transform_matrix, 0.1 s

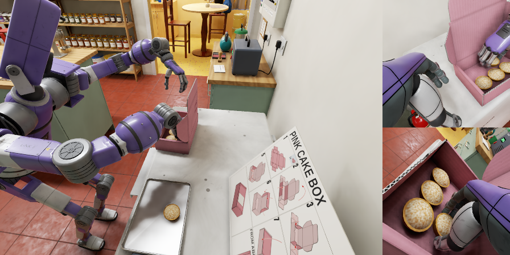R 625 112 20, 22 -2 -97, 7 100 0, 42, tips 15 18 125, 21 74 126, 4 75 126, -13 69 121. L 542 344 141, -9 -33 -94, -97 26 0, 64, tips 15 -7 125, 21 -86 125, 4 -86 125, -13 -86 122. Base. Camera 751 -503 593, -11 77 -63, 99 14 0
right matrix: -0.972 0.069 0.223 0.625 0.066 0.998 -0.019 0.112 -0.224 -0.004 -0.975 0.020; gripper: 0.042; thumb: 0.015 0.018 0.125; index: 0.021 0.074 0.126; middle: 0.004 0.075 0.126; ring: -0.013 0.069 0.121
left matrix: -0.241 -0.966 -0.091 0.542 -0.908 0.257 -0.330 0.344 0.342 0.003 -0.940 0.141; gripper: 0.064; thumb: 0.015 -0.007 0.125; index: 0.021 -0.086 0.125; middle: 0.004 -0.086 0.125; ring: -0.013 -0.086 0.122
base: 0.000 0.000 0.000

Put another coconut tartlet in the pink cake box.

right matrix: -0.972 0.069 0.223 0.625 0.066 0.998 -0.020 0.112 -0.224 -0.004 -0.975 0.021; gripper: 0.027; thumb: 0.015 0.020 0.125; index: 0.021 0.072 0.125; middle: 0.004 0.074 0.125
left matrix: -0.241 -0.966 -0.090 0.542 -0.908 0.257 -0.330 0.344 0.342 0.003 -0.940 0.141; thumb: 0.015 -0.007 0.124; middle: 0.004 -0.085 0.125
